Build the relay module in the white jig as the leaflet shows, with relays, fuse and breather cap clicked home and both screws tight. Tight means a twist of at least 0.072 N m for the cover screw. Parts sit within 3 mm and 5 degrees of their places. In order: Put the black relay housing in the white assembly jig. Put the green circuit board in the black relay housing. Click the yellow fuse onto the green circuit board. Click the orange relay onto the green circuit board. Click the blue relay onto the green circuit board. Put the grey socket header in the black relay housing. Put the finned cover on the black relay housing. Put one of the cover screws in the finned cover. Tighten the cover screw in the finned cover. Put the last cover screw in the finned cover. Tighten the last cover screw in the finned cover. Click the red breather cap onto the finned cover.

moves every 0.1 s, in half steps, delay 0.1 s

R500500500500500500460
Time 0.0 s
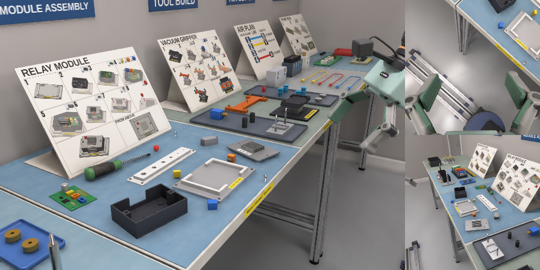C522 R561558399442581499480487597096e613520414

R495498505500502500460
R484494513500504498460
R466488532498510498460
R443480551495514497460
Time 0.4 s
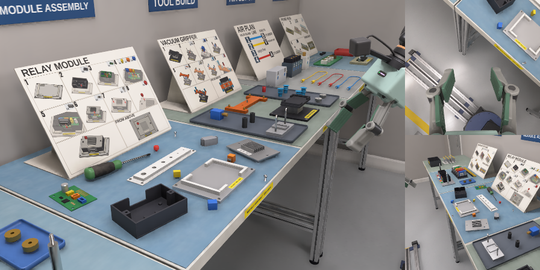C522 R560558400442582500481487597050e612520414

R421472572495520497467
R404464588495526495500
R392460598495528495500
R389458603493530495500
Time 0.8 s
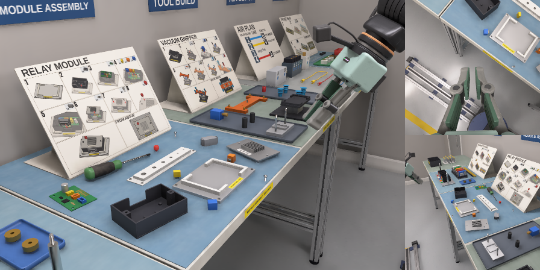C522 R545553413445583504494491599008e598514422

R387458604495532497500
R387456604495532497500
R385456604496532499500
R385456606496532499500
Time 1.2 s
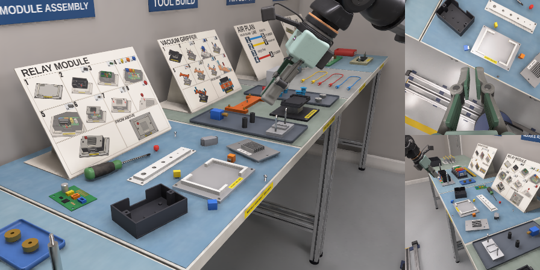C522 R530547428447584510508493599008e584509429

R385458606496532499500
R385458606496532501500
R385458604496532501500
R387456604496532501500
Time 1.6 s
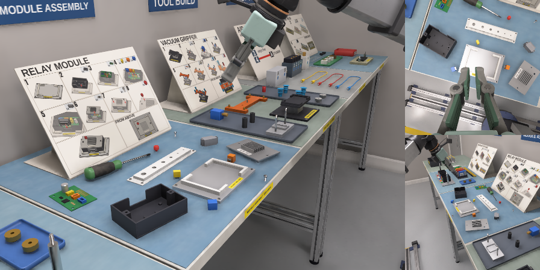C522 R509539446451585517528496596008e560500441

R387456604496532501500
R387456605496532501500
R392460600498530502500
R399462593498528502500
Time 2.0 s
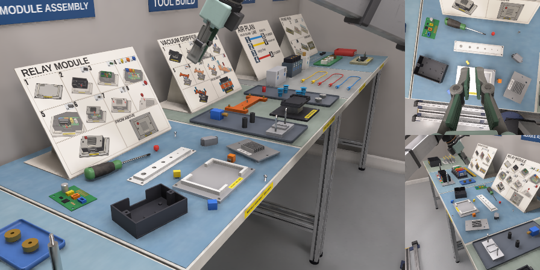C522 R494533461454586523542499591008e545494449

R418470577498522502500
R438476556498516502500
R463486536500510502500
R479492519
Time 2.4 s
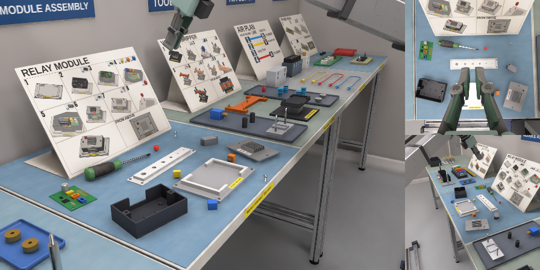C522 R481528473456586527552500585008e530489458

hold
hold
hold
hold
R501510487500502500500
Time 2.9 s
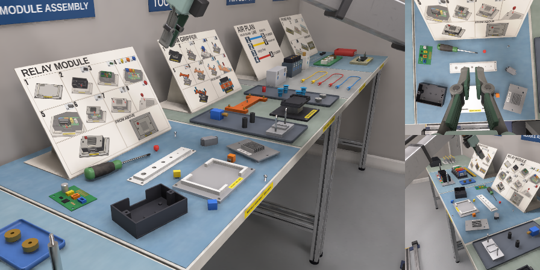C522 R479528474456585528554500584008e527488459

R504522472498502498524
R507544447498504498500
R511564424495506497500
R512586403495510495500
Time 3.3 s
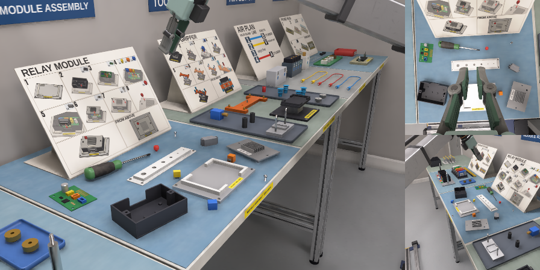C522 R480532469457586528555500584022e527491457

R516602390494512493500
R516612384494514493500
R516620382494514493500
R515624385494514491500
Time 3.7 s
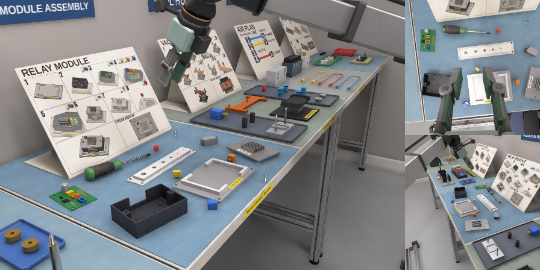C522 R482548452461588528560501580032e527503442

R511628389494514491500
R511632398492516491500
R509636408492516493500
R505636425494514493500
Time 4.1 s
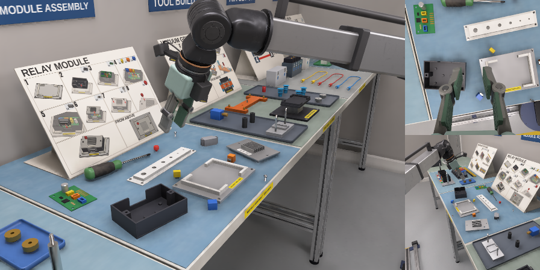C522 R484571433469591528568500574032e525523424

R502628442495512495500
R498602462
R499574478497504496500
R500544490
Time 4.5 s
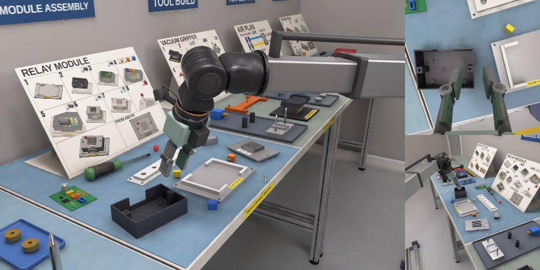C522 R484589426472592528571500570032e523538417

hold
hold
hold
hold
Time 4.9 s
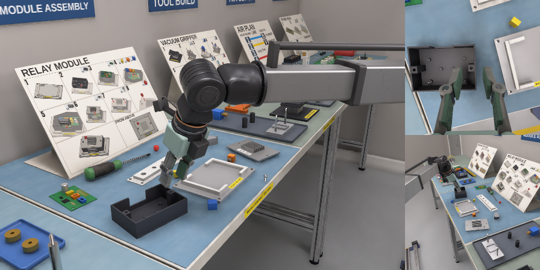C522 R484591425473592528571500570032e523540417

R498508500
R496518503
R495534505
R493546508
R493548508
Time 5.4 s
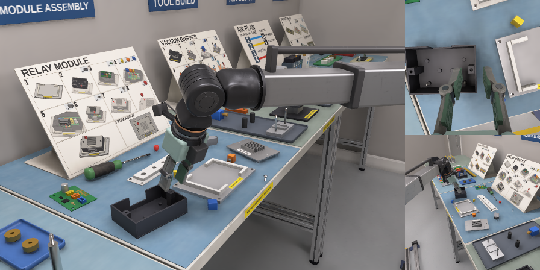C522 R483596426473592528571500570032e522544417

R493544508
R495534505
R498522502
R500512500
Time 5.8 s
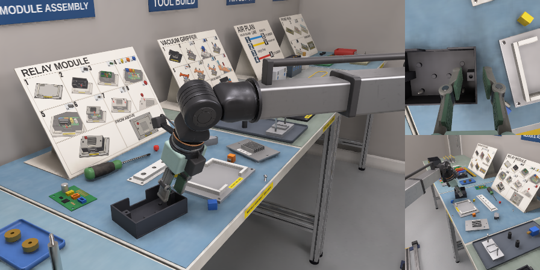C522 R482602427473592528571500570032e522549418

hold
hold
R500500500500502500467
hold
hold
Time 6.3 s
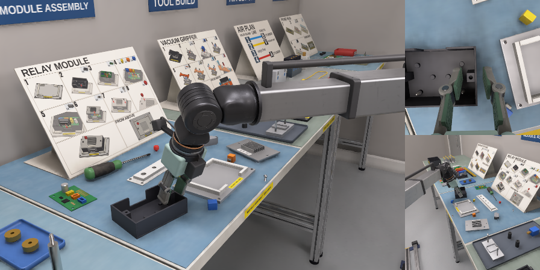C522 R482602427473592528572500570032e521550418

hold
hold
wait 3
R500492500
R500482500
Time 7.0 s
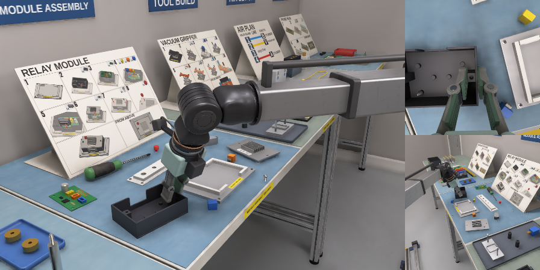C522 R482602427473592528572500569014e521550418

R500464500496504501500
R502448502492514502500
R505438505484532503500
R508438511478552503500
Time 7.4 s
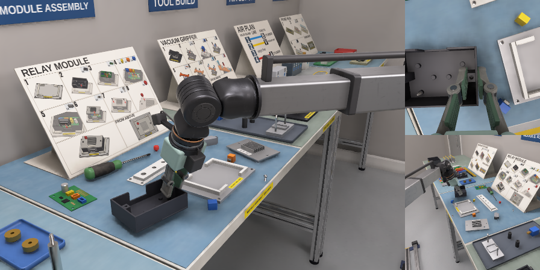C522 R482597427474593527575502566014e521544419

R513448516470576502500
R516458519464594502500
R521472524463608500500
R524480528465614497500
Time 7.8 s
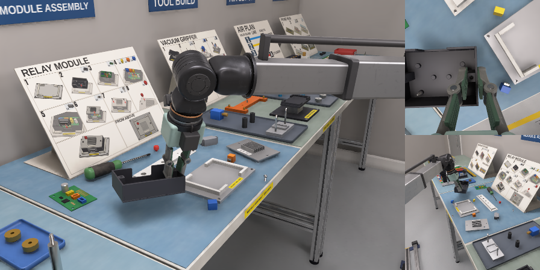C522 R485589429482596521595511530014e518535425

R527488529468618492500
R527494531471620490500
R527498531474622485500
R527502531480622482500
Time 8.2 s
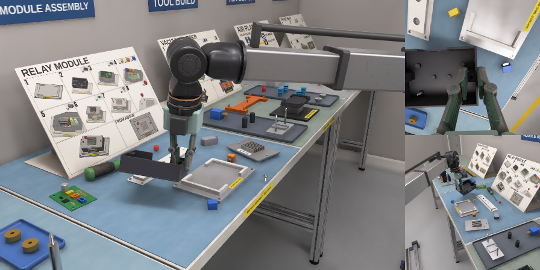C522 R488587433495599511596508473014e516533432

R527506531483622479500
R527510531489622476500
R527512529494622473500
R524516528498620470500
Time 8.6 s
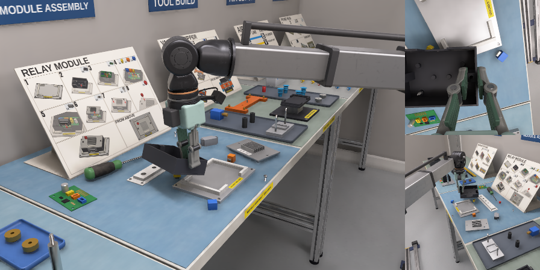C522 R493588439511599498551492415014e511534445

R522522526503620465500
R521526524504616462500
R517528521509606463500
R513528516509592465500
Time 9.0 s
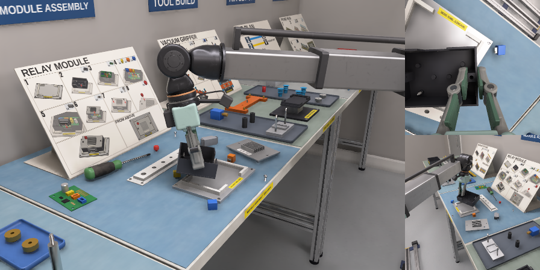C522 R496591442523597488495489401014e508538452

R510526510510570471500
R508520507508550480500
R505510503506528489500
hold
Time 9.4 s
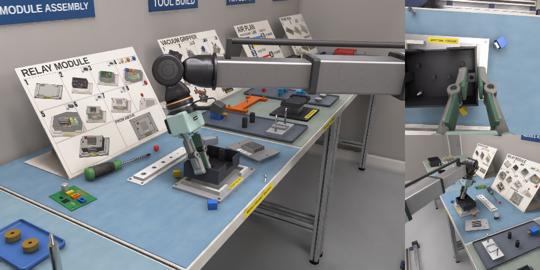C522 R498595444532593480453498412014e505544457

hold
hold
R500500500
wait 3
R500502500
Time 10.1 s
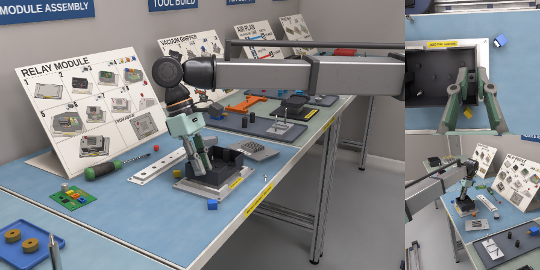C522 R499596445533592479447500415014e505544458

R500504500
R498508502502502498500
R498510502
R500514502
R500518502
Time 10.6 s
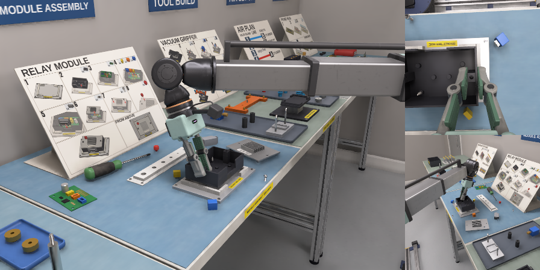C522 R498597445533592480447500415014e504545458

R500518500
R500514500
R500510500
hold
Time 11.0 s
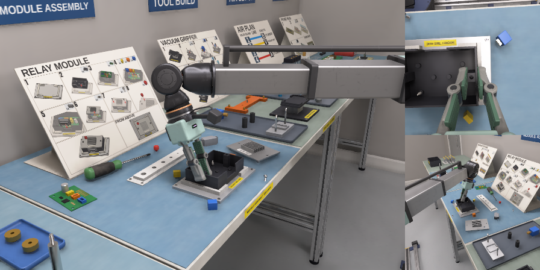C522 R498600445533592480447501415014e504548458

hold
R500502500500500500514
R500502500500500500510
hold
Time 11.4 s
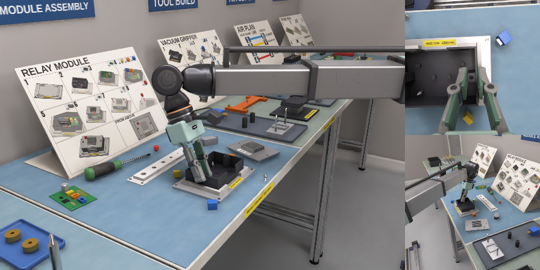C522 R498600445533592479447500415018e504548458

hold
hold
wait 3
R500492500
R500482500
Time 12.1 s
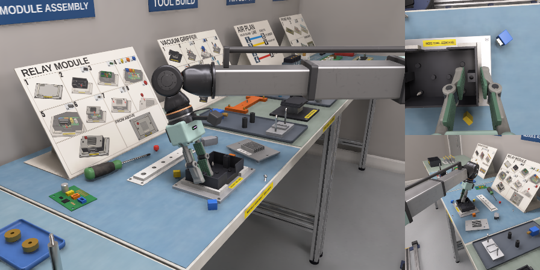C522 R498600445533592480447500415024e504548458

R496464499500498500500
R491448498498494502500
R477438497496480509500
R462438494493464516500
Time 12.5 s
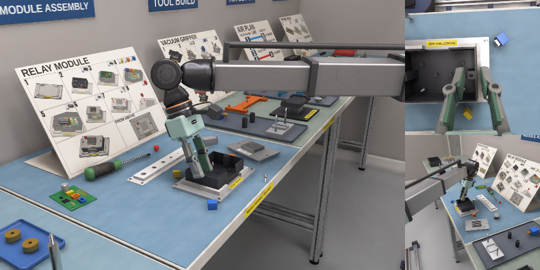C522 R498596445533592480448500415024e504544458

R443448490491440524500
R428464487490420531510
R417478485491402535500
R411488484492392539500
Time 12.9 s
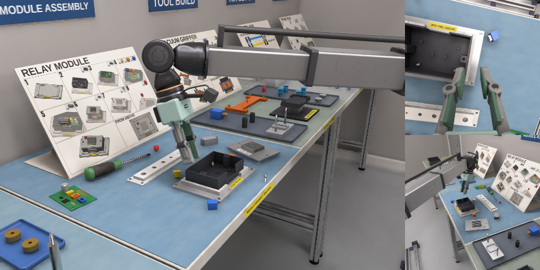C522 R489587443526595485479490403025e498534453

R409494484495386536500
R407498485499384535500
R407502485503382532500
R407504485506382529500
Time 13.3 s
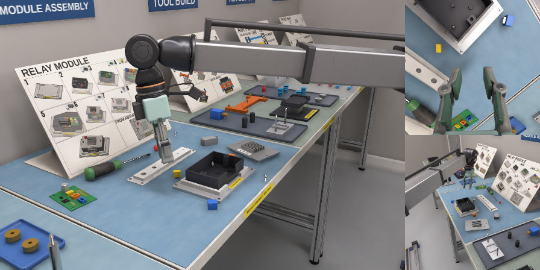C522 R474586441513599495541490409034e490532446

R409504484511382524500
R409506484515382521500
R408508482521380520500
R409508484524380517500
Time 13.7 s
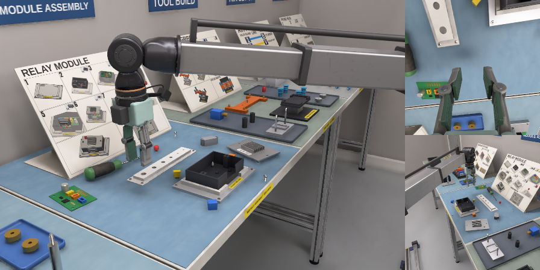C522 R460586438500600505588502453034e484532438

R409510486528382515500
R409512486531382512500
R409516486536384507500
R411520486540388504500
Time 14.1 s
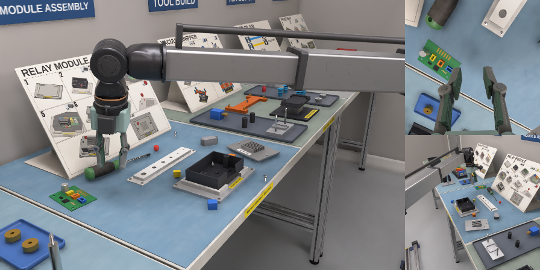C522 R447588436487598513599512508034e479534433

R418524489539400502500
R427528491535414501500
R443526492527436501500
R458522495518458500500
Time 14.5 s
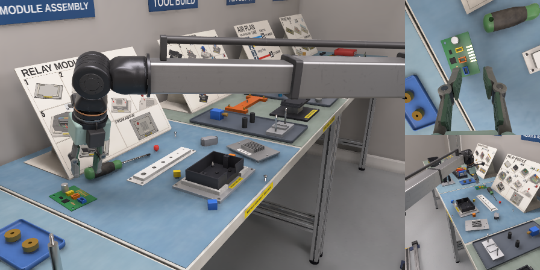C522 R432592434474594523575504566034e471541426

R477514497510476500500
hold
hold
hold
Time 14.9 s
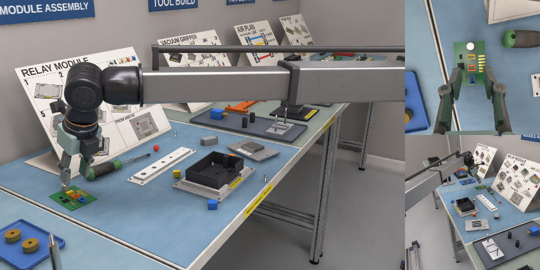C522 R428594434471592525565500576034e469543424

hold
R498508500
R496518503
R493534504
R491546506
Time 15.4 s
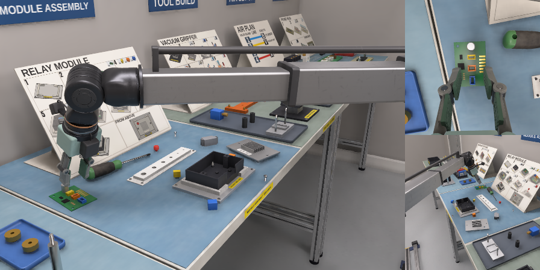C522 R428596434471592525565500576034e469545425

R491548506
R493544506500500502500
R495532503
R498522502
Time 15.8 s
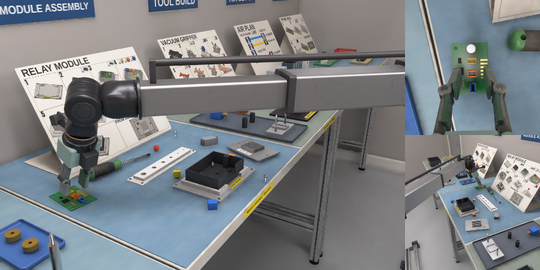C522 R427603435470592525565500576034e468551425

R498512500
hold
R500502500
R500500500500500500465
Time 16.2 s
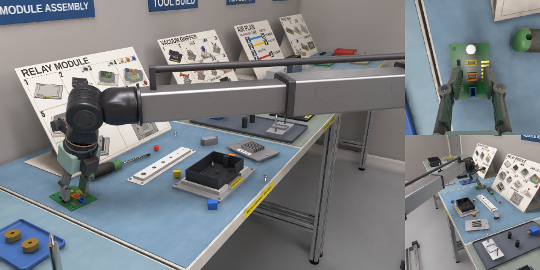C522 R426605435470592525565500576035e468553425

hold
hold
R500500500
hold
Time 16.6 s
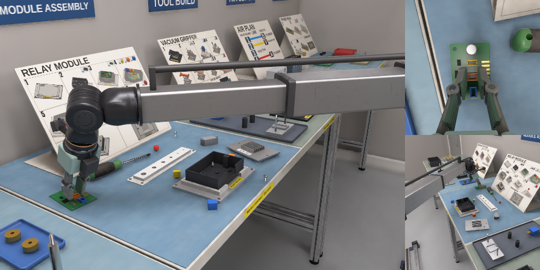C522 R426605435470592525565500576016e468553426

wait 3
R500492500
R502482502
R511464504500504500500
R526450507500512500500
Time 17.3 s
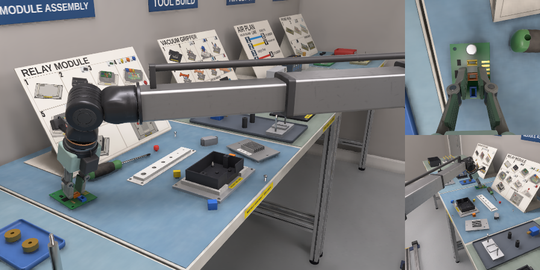C522 R427604435470592525565500576016e468552426

R552440514500524500500
R576438521500538498500
R604446527500554498500
R622458534500566498500
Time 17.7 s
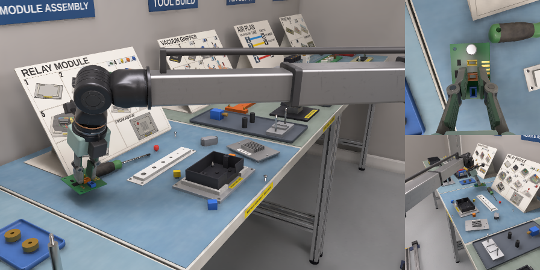C522 R435595437474592529575500567016e473544426

R635472537500574500500
R641478538500578500500
R645486539500580500500
R645490539502580500500
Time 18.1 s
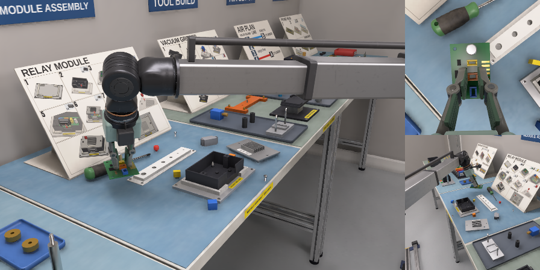C522 R456590443487592536595501533016e486539427

R645494539502580498500
R645498539502580498500
R645504537500580498500
R642510535500578498500
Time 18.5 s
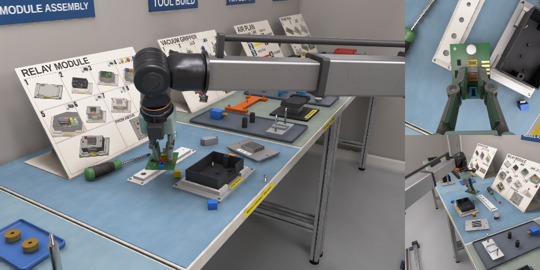C522 R482589450506592538599501484016e503538433

R631516532500568498500
R612520529502558498500
R585522523502540498500
R559518516500526500500
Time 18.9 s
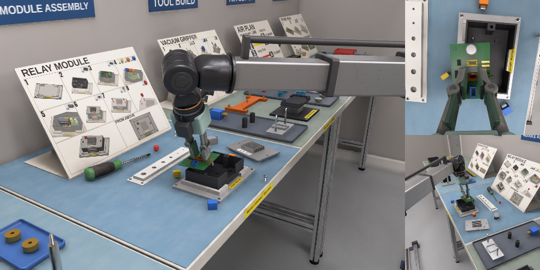C522 R501592455518592534588500452016e515541439

R532512508500514500500
R517506503
hold
hold
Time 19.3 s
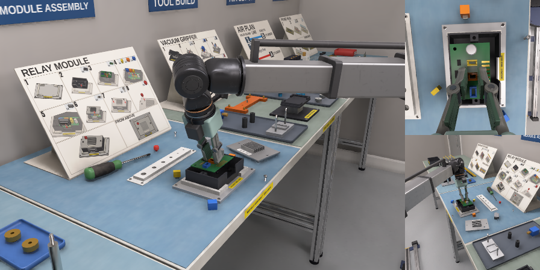C522 R505593456520592533585500447016e518542441

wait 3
R500502502
R500504502
R500512502
R500520502
R500528500
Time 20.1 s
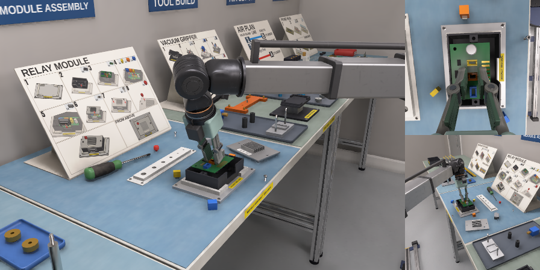C522 R505594456520592533585500447016e518544441

R500532500
R500532500
R500528500
R500520500
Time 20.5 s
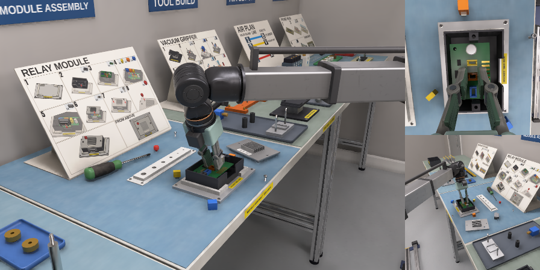C522 R505599456521592533585500447016e518547441

R500512500
hold
hold
hold
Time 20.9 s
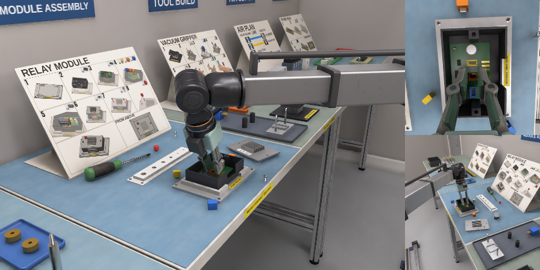C522 R505601456520592533585500447016e518549441

R500502500500500500515
R500502500500500500510
hold
R500500500
hold
